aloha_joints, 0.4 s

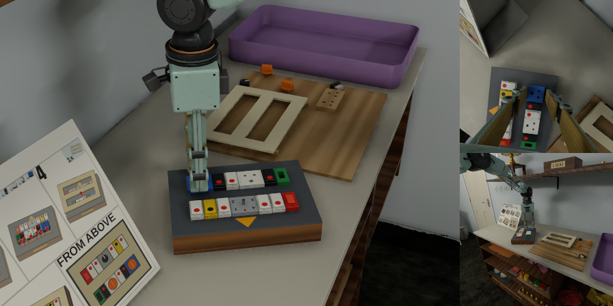R joints -6 66 55 0 58 -26, 1065 104 83, 1 0 -100, 53 -85 0, 54. Torso joints 176. Base. Camera 614 936 758, 35 -75 -56, -91 -41 -1
[-0.100, 1.154, 0.960, 0.002, 1.020, -0.455, 0.30, 0.176, 0.000, 0.000, 0.000]

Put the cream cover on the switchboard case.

[-0.025, 1.143, 0.955, 0.002, 1.042, -0.765, 0.30, 0.176, 0.000, 0.000, 0.000]
